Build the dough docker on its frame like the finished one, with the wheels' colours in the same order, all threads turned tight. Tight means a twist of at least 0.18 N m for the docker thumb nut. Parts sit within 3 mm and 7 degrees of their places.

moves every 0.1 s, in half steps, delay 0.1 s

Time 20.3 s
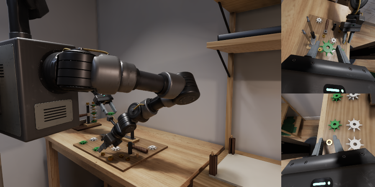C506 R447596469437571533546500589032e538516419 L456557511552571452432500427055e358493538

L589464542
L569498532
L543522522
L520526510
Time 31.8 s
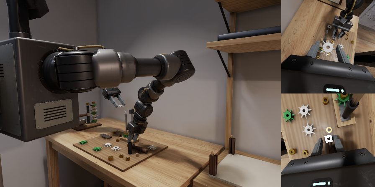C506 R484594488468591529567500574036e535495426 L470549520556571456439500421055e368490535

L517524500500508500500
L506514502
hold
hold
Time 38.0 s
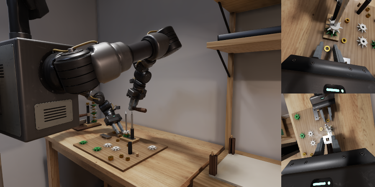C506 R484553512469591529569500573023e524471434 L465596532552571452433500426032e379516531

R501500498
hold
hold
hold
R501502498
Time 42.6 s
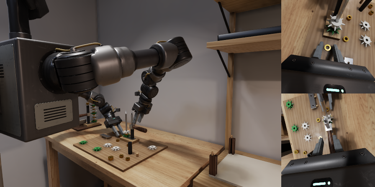C506 R491571501464588532566499576031e534482425 L465600532552571452433500426032e380519530

R464530397514478523500
R464536402514478523500
R468540409514478523500
R479544433510484517500 L500500500500500500493
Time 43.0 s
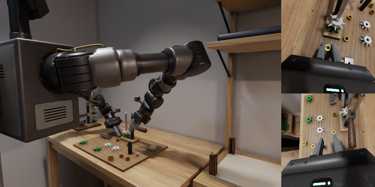C506 R485576481447578534554500584031e545491407 L465601532552571452433500426019e380519530

R487542462506490511500
R494526487
R497512497 L497496501
L498476499
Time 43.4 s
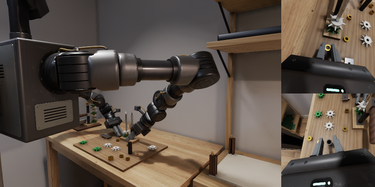C506 R482584471438571533546500589031e547500400 L465601532552571452433500426018e380519530

L501452498
L503424497
L502408494
L506396491
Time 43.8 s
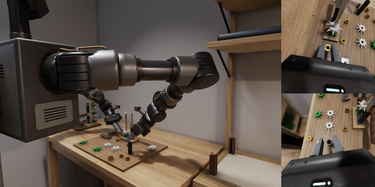C506 R482584471438571533547500589031e547500400 L465593532552571453433500426018e378514532

L506394491
L510394487
L512396486
L519398480
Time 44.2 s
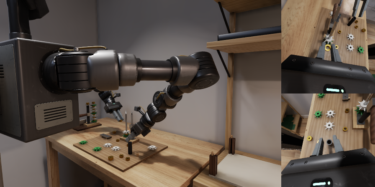C506 R482584472438571533547500589031e547500400 L466572530552571453433500426018e374501534

L526402474
L534418464
L540438460
L531480467
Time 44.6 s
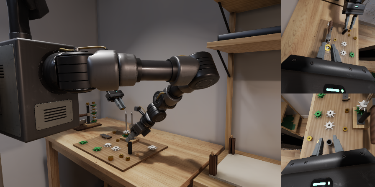C506 R482584472438571533547500589031e547500400 L471553525552571453433500426018e374490534

L518514481
L507524492
L503514499
L500504500
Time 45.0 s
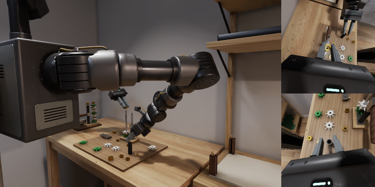C506 R482584471438571533547500589031e547500400 L476552520552571452433500426018e378490533

hold
hold
hold
hold
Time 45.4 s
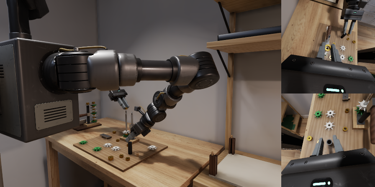C506 R482584471438571533547500589031e547500400 L476553520552571452433500426018e378490533

L501502498
L502506494
L502514494
L501522498
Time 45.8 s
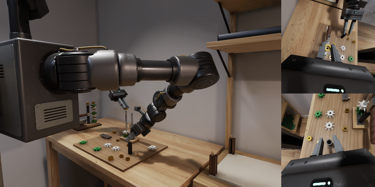C506 R482584472438571533547500589031e547500400 L476553520552571452433500426018e378491532

L500526500
L500528500
L500536500
L500546500
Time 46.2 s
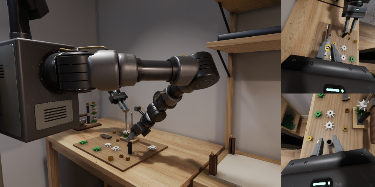C506 R482584472438571533547500589031e547500400 L476558520552571452433500426018e379494533

L500568500
L500586500
L500596500
L500590500
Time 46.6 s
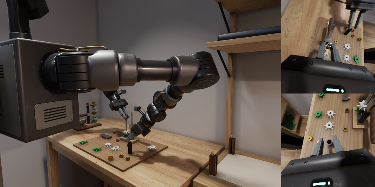C506 R482584471438571533547500589031e547500400 L476571519552571452432500426018e381501532

L500572500
L498550499500500500510
L500524500
hold
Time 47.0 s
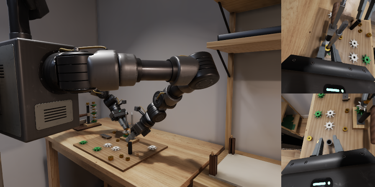C506 R482584472438571533547500589031e547500400 L476586520552570452432500426018e383511530

hold
hold
hold
hold
R500514500499498502500 L480490511501496498500
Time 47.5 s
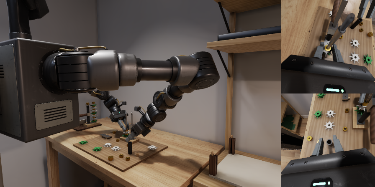C506 R482584472438571533547500589031e547500400 L476587519552571452432500426028e384511530

R500528500 L462482519501492498500
R500544500 L448490511500480500500
R497548501 L449506488500470500538
R498544499 L454518464500462500500
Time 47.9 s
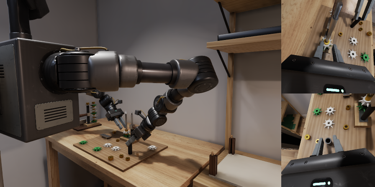C506 R482590472437571532546501589031e547503401 L469585522556571457440500420028e375510533

R500532500 L465514454500460500500
R501520498 L469512444500460500500
R503510499501500498481e500516496 L469510442500460500500
R500504500 L469510444500460500500
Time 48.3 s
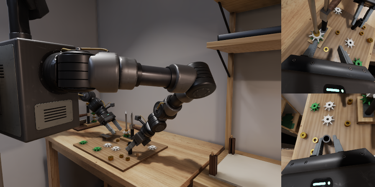C506 R482596472437571532546500589031e546508403 L462588512566571475463501407066e359517536

L467512443500460500500
L466518445500460500500
L469524449500462500500
L473530459500468500500
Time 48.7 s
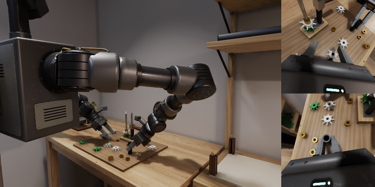C506 R482597472437571532546500589020e546509402 L455591501570571493490500400066e352523535

L481532471500478500500
R500500500499500502490 L489524485500488500500
R500498500
R500490500 L500502500
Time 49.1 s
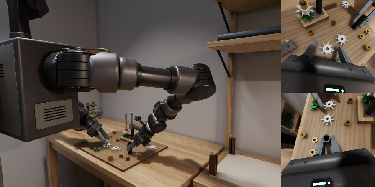C506 R482597472437571532546501589020e546509402 L452596496571571503504500400066e352531533

R500480500 L500500500500500500500
R500464500 L500500500
R500452500
R499442504500502500500
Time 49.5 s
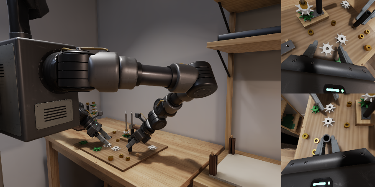C506 R482592472437571532546501589020e547507401 L452596496571571503504500400066e352532533

R499438508500504500500
R499422523500508500500
R502408538500510500500
R501402550500512500500e496444511
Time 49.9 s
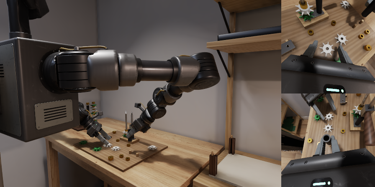C506 R482578475438571535549500587020e548500399 L452596496571571503504500400066e352532533

R500406558500514500500e493442519
R499410566500514500500
R502414574500514500500
R501422582500514500500
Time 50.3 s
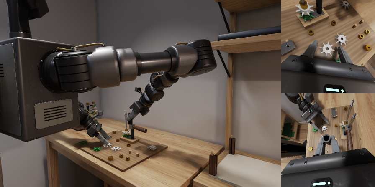C506 R482559487442571540557501582020e546489402 L452596496571571503504500400066e352532532

R502430587501514498500
R501446593503514499500
R501464593502512501500
R501494574500510500500
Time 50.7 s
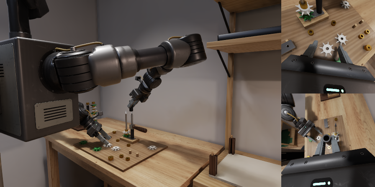C506 R483546504446571545564500577020e541482412 L452596496571571503504500400066e352532532

R500516548
R502520522
R501512507502502501500
R502504501
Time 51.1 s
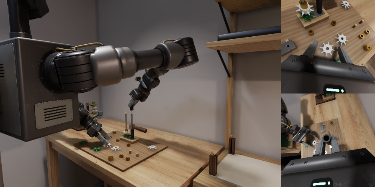C506 R483548513447571547567500574020e537483420 L452596496571571503504500400066e352532532

hold
hold
hold
hold
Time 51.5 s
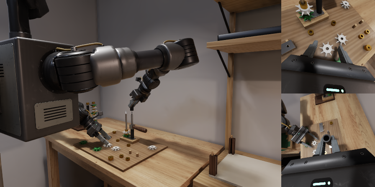C506 R483549513448570548567500574020e538484420 L452596496571571503504500400066e352532532

hold
R499502497
R498506499498500499500
R498516499
R500524500e498506506
R500526500
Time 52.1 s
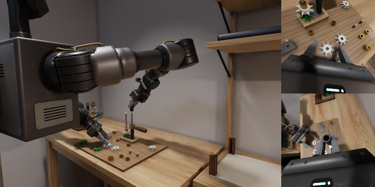C506 R483550513448571547567501574020e537485421 L452596496571571503504500400066e351532533

R500520500
R501512498
hold
hold
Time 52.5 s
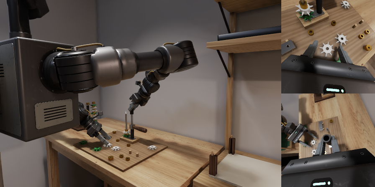C506 R483554513448571547567501574020e537486422 L452596496571571503504500400066e351532533

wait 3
R500500500
R500502500
R500506500
R500508500
R500510500
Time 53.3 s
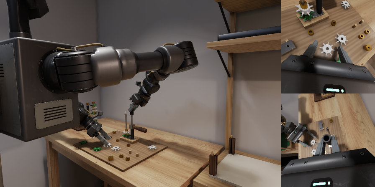C506 R483555513448571547567501574020e537487422 L452596496571571503504500400066e352532532

R500508500
R500506500
hold
hold
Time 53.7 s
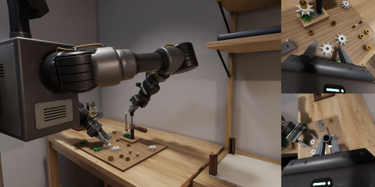C506 R483557513448571547567501574020e537488422 L452596496571571503504500400066e352532532

hold
R500514500
R500530500
R500550500
R500560500
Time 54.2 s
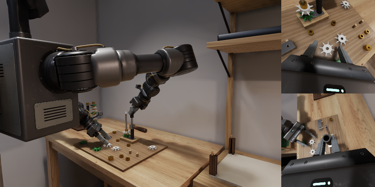C506 R483560513448571547567501574020e537490422 L452596496571571503504500400066e352532532

R499554497
R498538499501500498510
R500518500501500498508
hold
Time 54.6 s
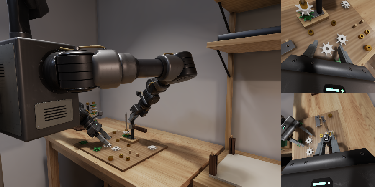C506 R483570513448571547567500574024e537496424 L452596496571571503504500400066e352532532

hold
hold
hold
R517488485500502500500 L500510500
R534478469500506500500 L501518498
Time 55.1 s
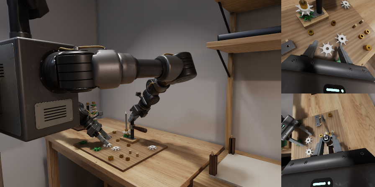C506 R483570513448571547567500574028e537496424 L452596496571571503504500400066e352532532

R556472451502518501500 L499522497
R567478441502530501504e542486411 L501516496
R576486434500538500500e541486402 L499512497
R576494434500538500500 L501508498500500500480
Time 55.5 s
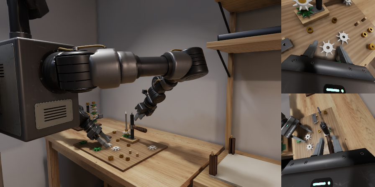C506 R494566503456571555577500563028e543494411 L452600496571571503504500400066e351535531

R576498436500536500500
R576504434500538500500
R577502432500538500500
R578502430500538500500
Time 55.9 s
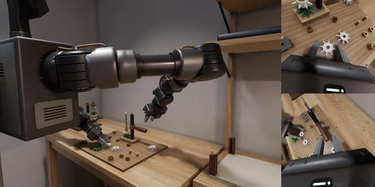C506 R510565490471571565591500541030e549494392 L452601496571571503504500400055e351535531

R577500432500536500500
R577500432500538500500e503500413
R576500434500538500500
R571500436500536500500 L499496502
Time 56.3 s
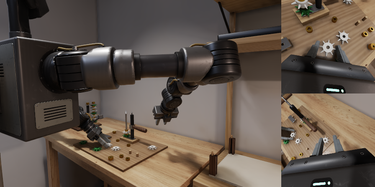C506 R525566476489571570599500516032e551495373 L452601496571571503504500400055e351535531

R560500447500528500500 L502476505500504500500
R545502458500522500500 L506452507500508500500
R524502477 L512426513500518500500e509426525
R507500492 L514412519500528500500e509410525
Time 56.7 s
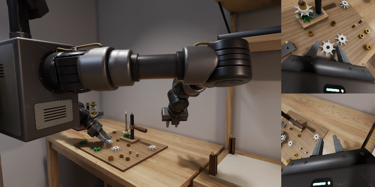C506 R536566466502570571600500497032e550496359 L453595497571571500500500400055e351532533

L520402525500534500500e506404524
R499500502 L521404528500536500500e504414517
L525402529500536500500e508418512
L526402532500534500500e514418508
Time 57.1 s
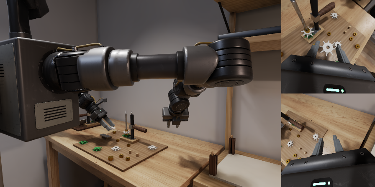C506 R536566465502570571600500497032e550496358 L456576502569570484478500403055e352514537

R500500500500502500500 L528404533500534500500
L531408536500536500500
L537412541500536500500
L544426546500534500500
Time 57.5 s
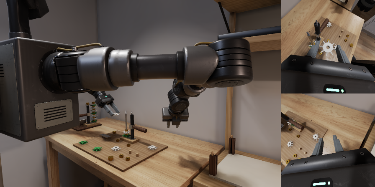C506 R536566465503570571600500496032e550497358 L462557509563570468455500411055e356499538

L555454550499534502500
L560484548499532502500
L550510537500522500500
L529524525501512498500
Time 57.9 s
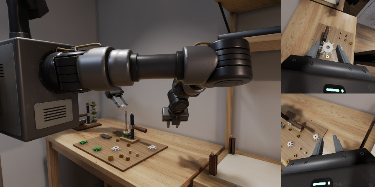C506 R536566465503570571600500496032e550497358 L473549518554571454436499423055e371490535

L512522513501506498500
L502512505
hold
hold
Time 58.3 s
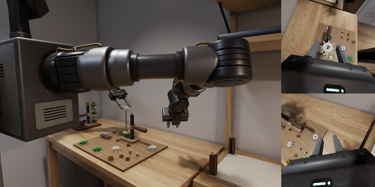C506 R536566466503570571600500496032e550497358 L476553520553570452433500426055e378491533

hold
hold
hold
hold
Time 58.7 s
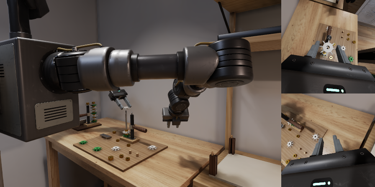C506 R537566465503570571600500496032e550497358 L476553520553571452433500426055e378491533

hold
L501502498
L501506496
L501516496
L499522497
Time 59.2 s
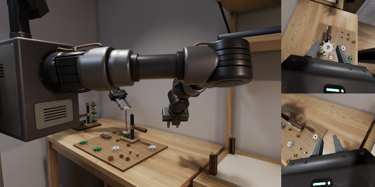C506 R537566465503570571600500496032e550497358 L476553520553571452433500426055e378492533

L498526499
L499526502
L500532500
L500540500
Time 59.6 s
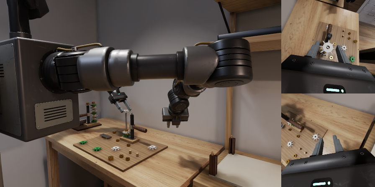C506 R536566465503570571600500496032e550497358 L476558520553570452433500426055e378495533

L500558500
L500578500
L500588500
L500588500
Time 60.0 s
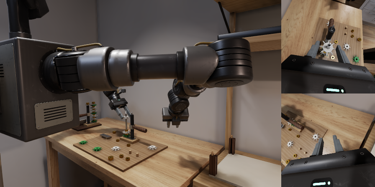C506 R536566465503570571600500496032e550497358 L476569520553570452433500426055e380501532

L500570500
L498548499500500500510
L500522500500500500508
hold
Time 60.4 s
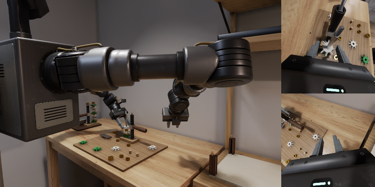C506 R537566465503570571600500496032e550497358 L476584520553570452433500426055e382510531

hold
hold
hold
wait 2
R477510510 L482488512
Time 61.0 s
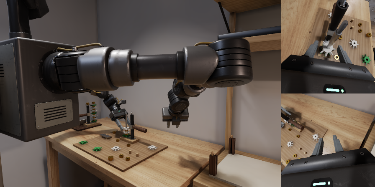C506 R536566465503570571600500496032e550497358 L476585520552570452433500426063e383511530

R452524524 L461476521
R425542537500502500500 L432470520
R412550542498504499500e507518595 L412474505500500500504
R402552545500508500500e499520614 L399482488
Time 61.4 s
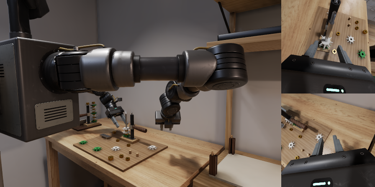C506 R526572470503570571600500495032e551498366 L467581523552571452433500426063e375508533

R401546548500510500500e492526626 L399492472
R399544552500510500500e481530639 L396504464
R400538555500510500500 L398508463
R400538555500510500500 L398516463
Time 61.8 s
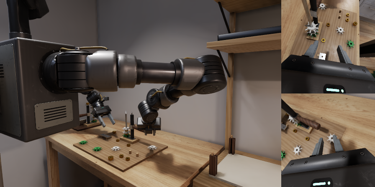C506 R507581481508571570599500489032e549503391 L447579518553571453433501426067e354506538

R401538557500510500500 L398520463
R404542556500510500500e426526647 L399526466
R412546553500510500500e417530632 L403532467
R432546540500508500500e430534595 L413544469
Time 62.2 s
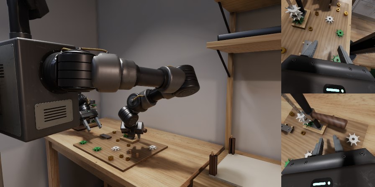C506 R488589492512571570598500482032e539509420 L427584511553571453433500426067e334508537

R455542525500506500500 L425554472
R481528510 L450554480
L474546490
L491528496
